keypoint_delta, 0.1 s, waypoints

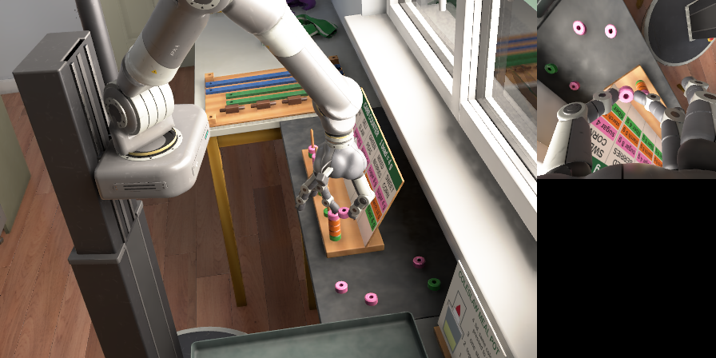R 69 936 1223, 0 100 -1, -83 0 55, 23, tips 0 -25 176, 30 98 175, 0 21 178, -30 99 175. Camera 1083, -6 56 82, 99 11 0

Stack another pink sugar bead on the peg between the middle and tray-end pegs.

R475494622485500507513500496t500506498i500496501m500491497r500496501
